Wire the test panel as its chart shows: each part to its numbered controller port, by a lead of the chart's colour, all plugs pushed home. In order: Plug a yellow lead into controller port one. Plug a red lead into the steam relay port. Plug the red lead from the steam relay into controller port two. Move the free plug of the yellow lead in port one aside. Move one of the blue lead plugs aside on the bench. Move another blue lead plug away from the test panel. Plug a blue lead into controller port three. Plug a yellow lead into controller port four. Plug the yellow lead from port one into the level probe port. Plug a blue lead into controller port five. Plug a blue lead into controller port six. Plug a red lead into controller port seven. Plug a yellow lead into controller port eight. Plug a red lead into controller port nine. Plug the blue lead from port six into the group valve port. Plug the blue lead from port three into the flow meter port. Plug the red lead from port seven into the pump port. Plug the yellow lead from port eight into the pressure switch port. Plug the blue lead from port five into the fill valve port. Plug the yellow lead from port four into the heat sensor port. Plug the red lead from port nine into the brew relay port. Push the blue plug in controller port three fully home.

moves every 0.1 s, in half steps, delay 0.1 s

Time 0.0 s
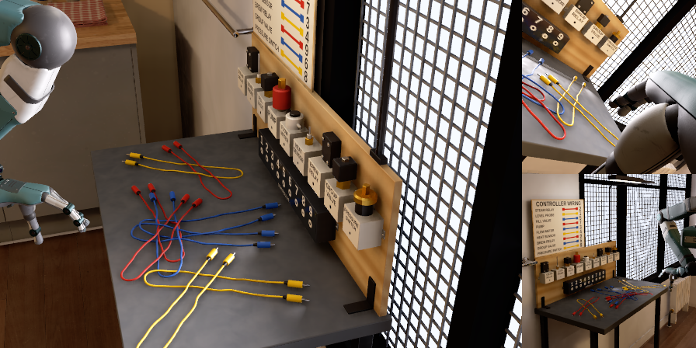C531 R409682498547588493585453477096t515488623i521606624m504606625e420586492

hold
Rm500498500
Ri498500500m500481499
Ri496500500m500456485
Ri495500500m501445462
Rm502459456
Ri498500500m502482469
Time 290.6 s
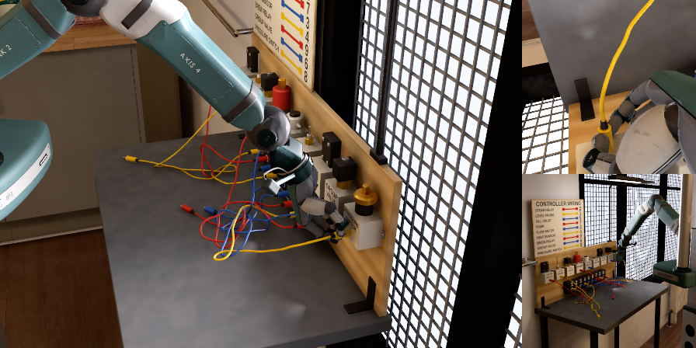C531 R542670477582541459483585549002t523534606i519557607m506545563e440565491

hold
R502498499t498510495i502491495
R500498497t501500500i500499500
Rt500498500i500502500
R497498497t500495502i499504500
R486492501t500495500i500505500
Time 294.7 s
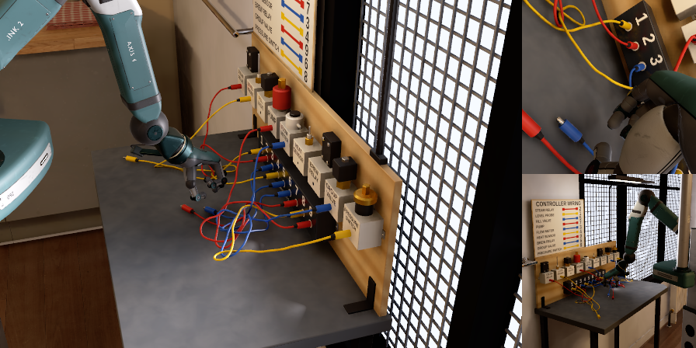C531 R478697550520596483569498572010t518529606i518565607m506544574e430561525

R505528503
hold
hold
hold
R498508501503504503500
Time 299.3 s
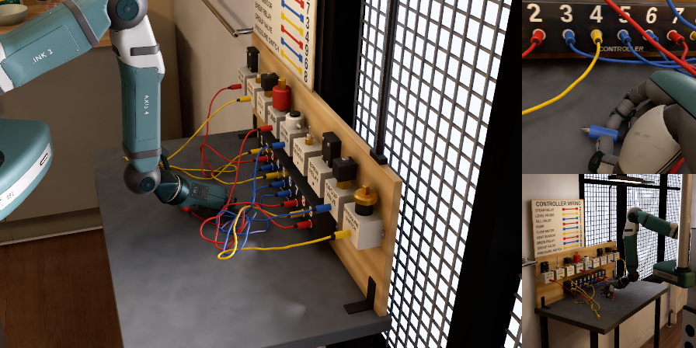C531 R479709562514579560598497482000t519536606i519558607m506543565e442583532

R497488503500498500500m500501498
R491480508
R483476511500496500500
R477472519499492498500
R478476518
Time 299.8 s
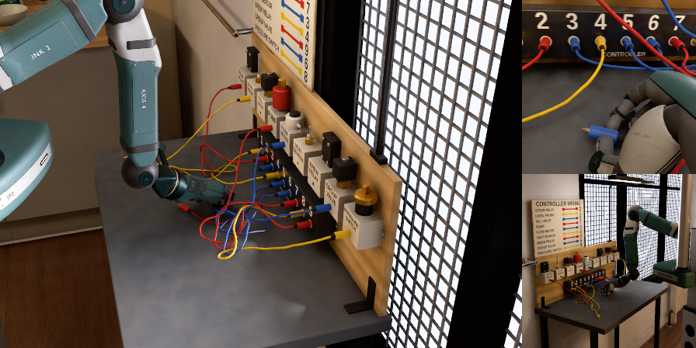C531 R477706563512579561599497484000t519536606i519558607m506544563e440579532

R488486510500496500500
hold
hold
hold
R498500501
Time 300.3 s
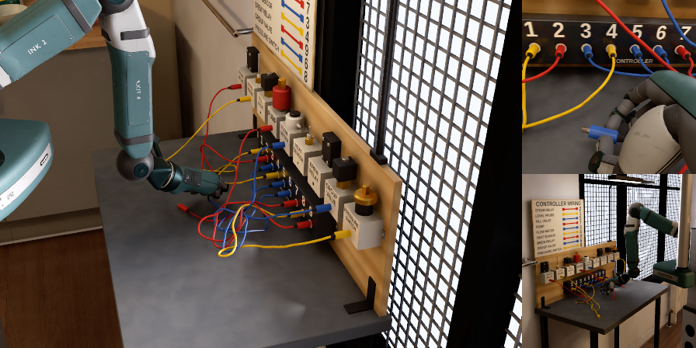C531 R475703565511579561599496487000t519536606i519558607m506544563e438576533

R494496508503502503500
R487488519508502509500
R475480533511506517500
R466472546515506521500
R461468553516508526500
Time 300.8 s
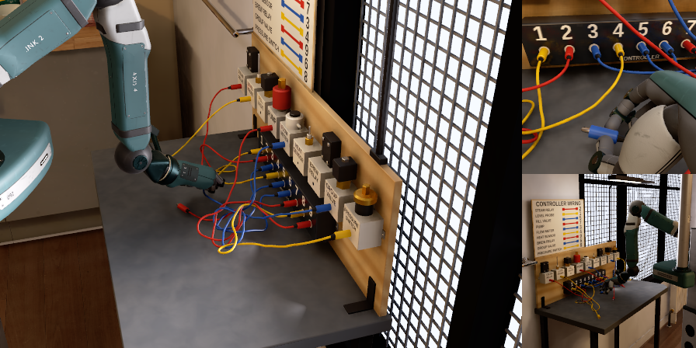C531 R471700570506576565599505484000t519536606i519558607m506544563e435573535

R462464557517510527500
R464462558516512529500
R467458558516514529500
R472456557514516530500
R476452556513516528500
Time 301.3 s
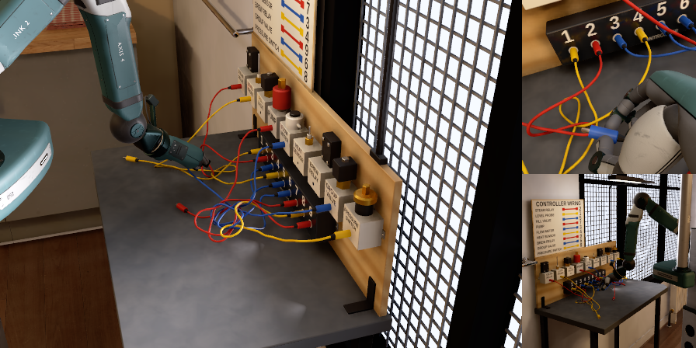C531 R461690585496566575592532477000t519536606i519558607m506544563e423563538

R482448554511518530500
R489446553511522530500
R500444547510528531500
R513444541511532532500
R528448531508538532500
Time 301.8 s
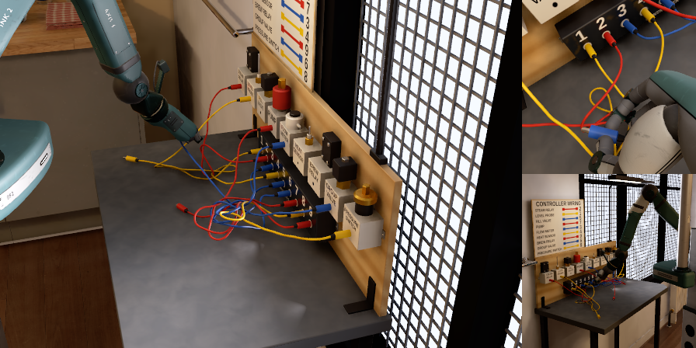C531 R459676598496557582574557464000t519536606i519558607m506544563e412553536

R544454519507542531500
R559460509507546528500
R568468501509546526500
R574482496506546523500
R580498494505544522500
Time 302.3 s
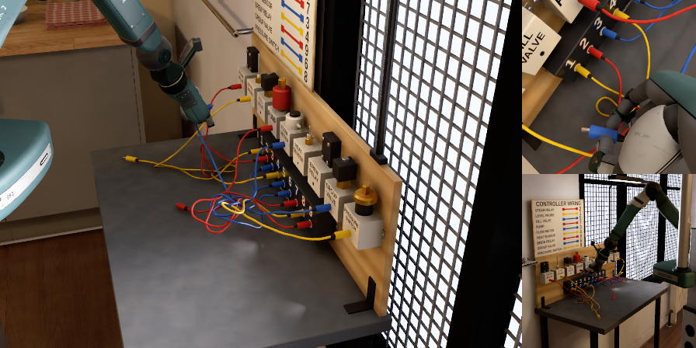C531 R472665601514552584540575447000t519536606i519558607m506544563e410550532

R581512495504538517500
R581520501503528510500
R571522504501516504500
R555518507
R535512505500502500500
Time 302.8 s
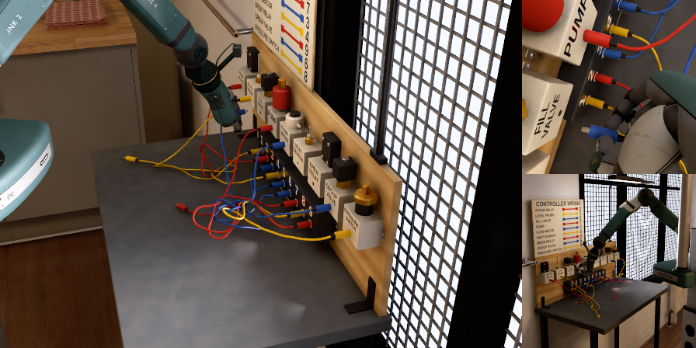C531 R492669602529553580517579442000t519536606i519558607m506544563e419558535

R516506500
hold
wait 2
R500500500500500500500
hold
R500498500501502502500
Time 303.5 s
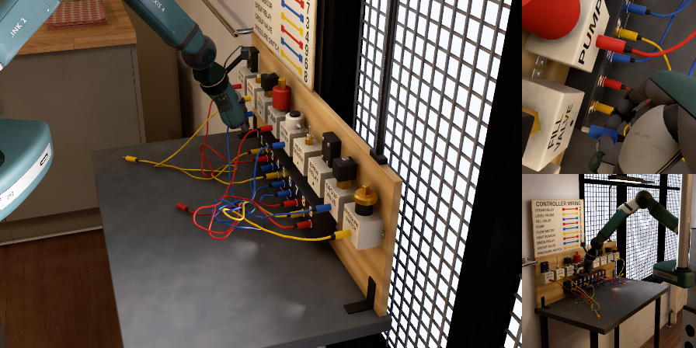C531 R495670603529553580517579441000t519536606i519558607m506544563e422561536

R503498500503508503500
R505498503504512505500
R505500503505514506500
R505500503504512505500
R508500504
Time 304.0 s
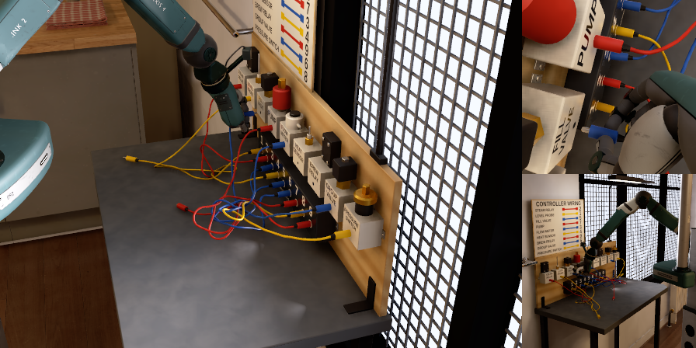C531 R496670603534552579510581442000t519536606i519558607m506544563e422561537

R510500502
R510500502
R510498502
R510498502
hold
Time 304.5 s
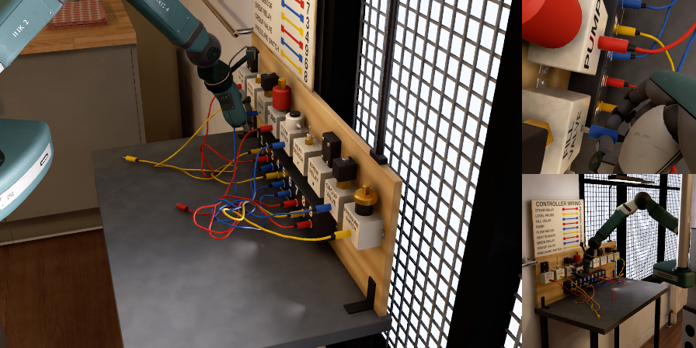C531 R498670604535552578508582443000t519536606i519558607m506544563e423562537

R506500501
hold
hold
R504498502500502503500
hold
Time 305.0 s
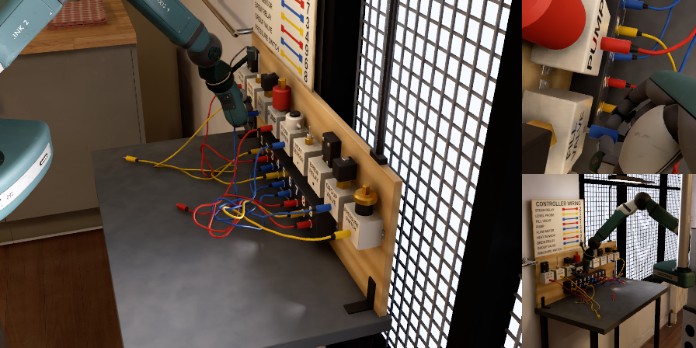C531 R499670604535552578508581443000t518536606i519558607m506544563e424563537

R505498503500502503500
R510498502
R514498504
R515498506498500501500
R515498506
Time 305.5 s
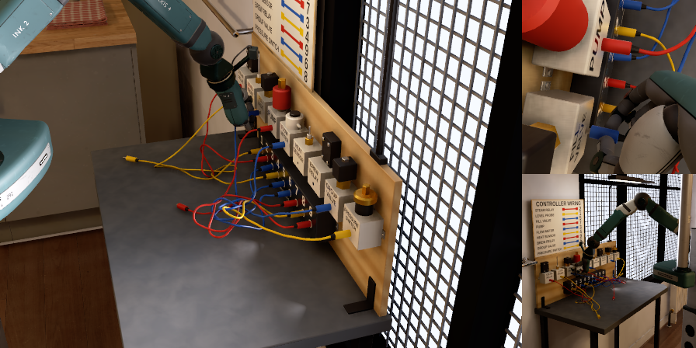C531 R499670604535553577506581442000t517536606i519558607m506544563e424563538

R518498506
R519498508
R520500509
R515498506
hold
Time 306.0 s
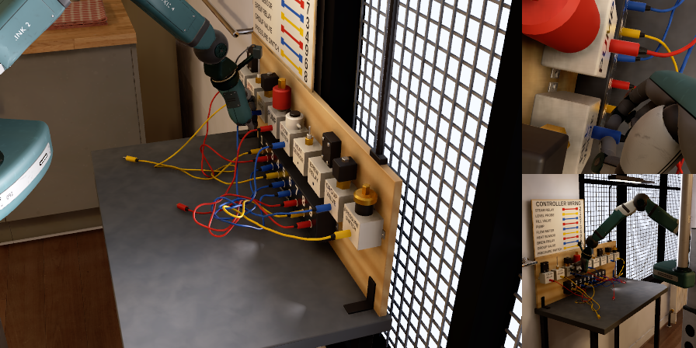C531 R501670605535554577505581441000t516537605i519558607m506544563e425565538

R508500504502500499500
R501500502
hold
R501500502
hold
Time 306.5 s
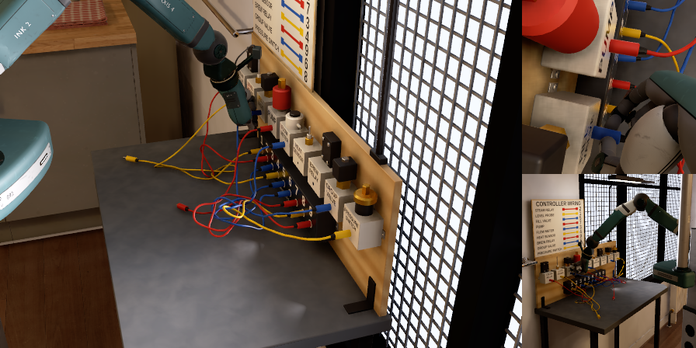C531 R501670605535553577505581442000t516536605i519558608m506544563e425564538

hold
R500500500t502509495i501491495
Rt499500500i500499500
R500500500t500498500i500502500
R499496498t500496501i500504500
R490484488t500494501i499506500m500499503
R478468477499498498500t501494501i499506500m500499506
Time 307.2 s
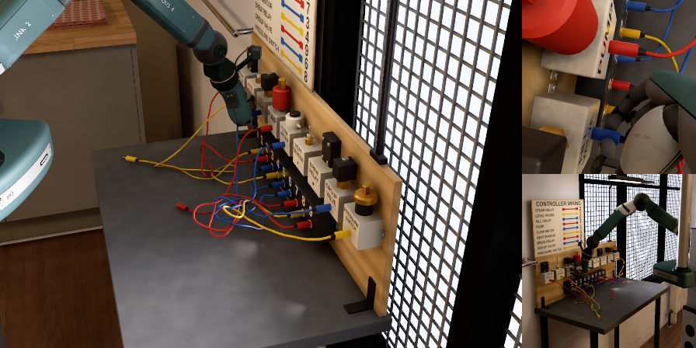C531 R501670604535553577505581442003t516534606i519560608m506544563e424564538

R457456473495484494500t501497500i499504500
R437456477491466489500i499501500m500500506
R417470488485446481500m500500506
R407486496483432476500i500499500
R402500503480422472500m500500503
